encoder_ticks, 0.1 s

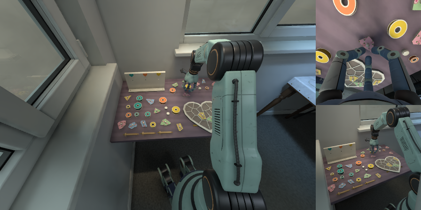R joints 24 34 78 6 57 72, 519 -236 69, 1 0 -100, -15 -99 0, 18, tips 0 -16 147, 15 8 147, -15 9 147. Torso joints 150. Base. Camera 53 184 632, 57 -21 -79, -35 -94 0
2323,2439,2933,2113,2699,2866,18,0,-16,147,15,8,147,-15,9,147,150,0,0,2048

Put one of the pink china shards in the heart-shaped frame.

2322,2443,2935,2113,2693,2867,17,0,-16,147,15,8,147,-14,8,146,150,0,0,2048
